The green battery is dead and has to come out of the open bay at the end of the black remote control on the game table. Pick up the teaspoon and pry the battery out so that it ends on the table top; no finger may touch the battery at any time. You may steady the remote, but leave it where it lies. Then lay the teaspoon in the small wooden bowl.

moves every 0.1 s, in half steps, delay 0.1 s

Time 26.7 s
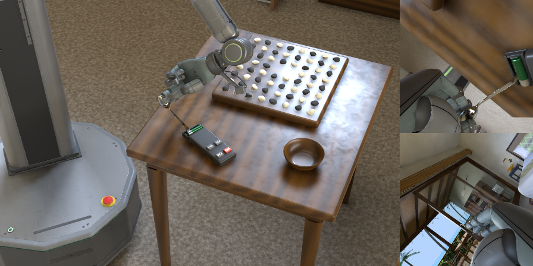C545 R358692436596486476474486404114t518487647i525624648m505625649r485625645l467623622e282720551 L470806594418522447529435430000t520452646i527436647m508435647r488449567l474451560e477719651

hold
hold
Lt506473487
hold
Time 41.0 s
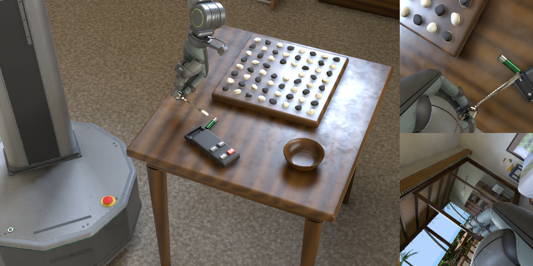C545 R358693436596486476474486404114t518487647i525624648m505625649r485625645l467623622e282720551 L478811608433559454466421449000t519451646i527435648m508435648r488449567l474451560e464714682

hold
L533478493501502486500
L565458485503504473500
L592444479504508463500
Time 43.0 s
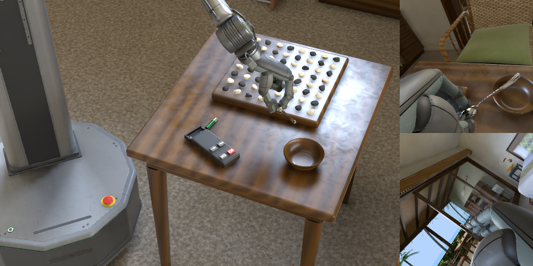C545 R358693436596486476474486404114t518487647i525624648m505625649r485625645l467623622e282720551 L548804582501597475403494476000t519451646i527435648m508435648r488449567l474451560e478717658

L557482435507530464500
L552484431508530466500
L546494427507532468500
L541510426509532467500
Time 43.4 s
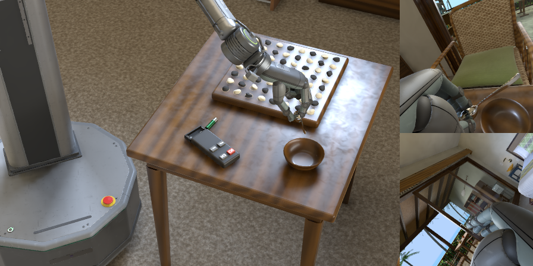C545 R358693436596486476474486404114t518487647i525624648m505625649r485625645l467623622e282720551 L559802570516596477401515493000t519451646i527435648m508435648r488449567l474451560e480718648

L535522429509532472500
L521520449507522480500
hold
hold
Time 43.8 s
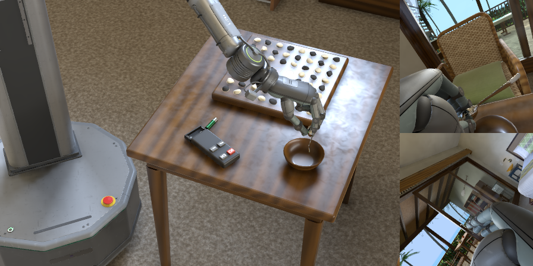C545 R358693436596487476474486404114t518487647i525624648m505625649r485625645l467623622e282720551 L566804559527594479405529510000t519451646i527435648m508435648r488449567l474451560e482718634

L496500500
hold
hold
R498504501 L498504501
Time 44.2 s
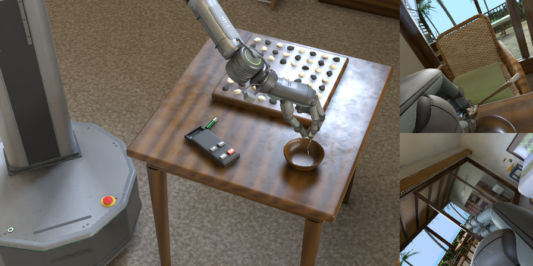C545 R358692436596486476474486404114t518487647i525624648m505625649r485625645l467623622e282720551 L565805559527594478405530510000t519451646i527435648m508435648r488449567l474451560e481719633

R498516501e502518496 L498516501e501518497
R499534503e502536496 L499534503e501536497
R499550503e502550496 L498548501e501550497
R498554501e503554498 L499554503e501554495
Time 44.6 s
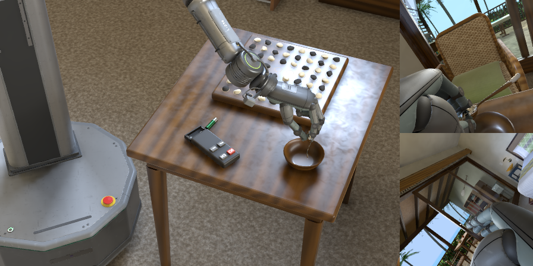C545 R358696436596486476474486404114t518487647i525624648m505625649r485625645l467623622e282722551 L565809559527594479405530510000t519451646i527435648m508435648r488449567l474451560e481721632

R498550501e502552496 L500550500e501554497
R498536501e500542496 L498536501e500544500
hold
hold
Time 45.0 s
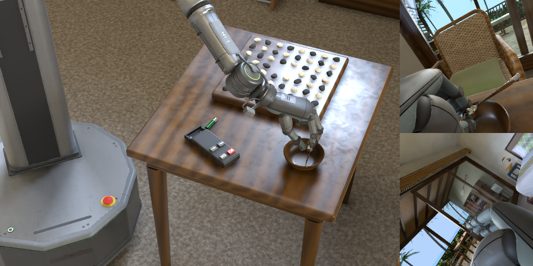C545 R358705436596486476474486404114t518487647i525624648m505625649r485625645l467623622e282731551 L565817559527594478405530510000t519451646i527435648m508435648r488449567l474451560e481730632

hold
hold
hold
hold
L500502500
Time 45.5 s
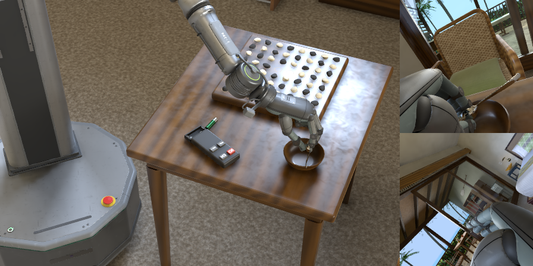C545 R358705436596486476474486404114t518487647i525624648m505625649r485625645l467623622e282732551 L565817559527594478405530510000t519451646i527435648m508435648r488449567l474451560e481731633

L500506500500502500500
L500510500
L500510500t503474488i499510496
L501510502
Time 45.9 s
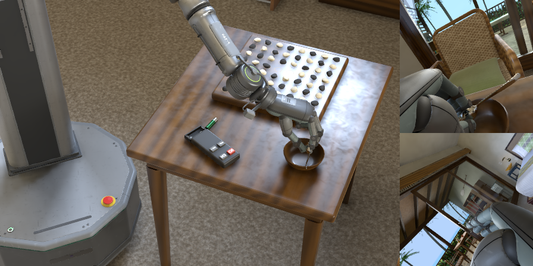C545 R358705436596486476474486404114t518487647i525624648m505625649r485625645l467623622e282732551 L566818559527594478405530511000t519451646i527435648m508435648r488449567l474451560e482731632

L503510501
L502512499
L501510497
L500508500
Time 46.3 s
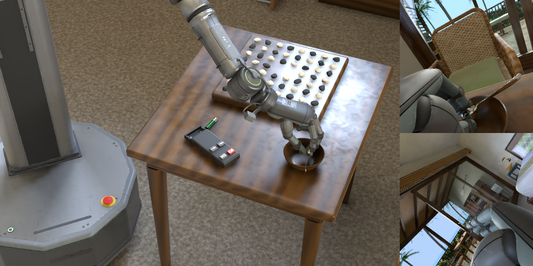C545 R358705436596486476474486404114t518487647i525624648m505625649r485625645l467623622e282732551 L566821559527594478405530511000t519451646i528435648m508435648r488449567l474451560e482731629

hold
hold
L498496501
hold
hold
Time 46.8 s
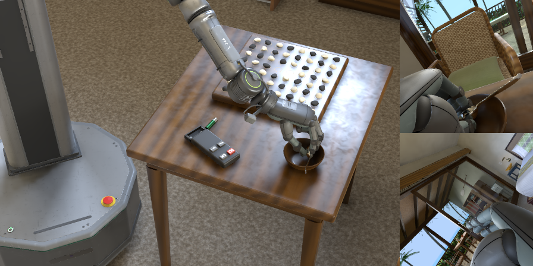C545 R358705436596486476474486404114t518487647i525624648m505625649r485625645l467623622e282732551 L566822558527594478405530511000t519451646i528435648m508435648r488449567l474451560e482730628

L498496501t501484493i499505498m499507497
L498494501t500497499i500501500m500501500
L498492501t500501500i500499500m500499500
L499492503
L499492503t500500499i500499500m500499500
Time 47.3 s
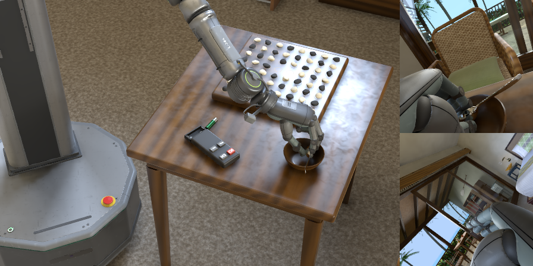C545 R358705436596486476474486404114t518487647i525624648m505625649r485625645l467623622e282732551 L566822558527594478405530511001t519453646i528434648m508434648r488449567l474451560e482731628

L499490503i500499500m500499500
L498488501t500503500i500496500m500496500
L498486501t500510501i500490500m500490500r500502505l500501502
L498484501t499513502i500489501m500489501l501502506
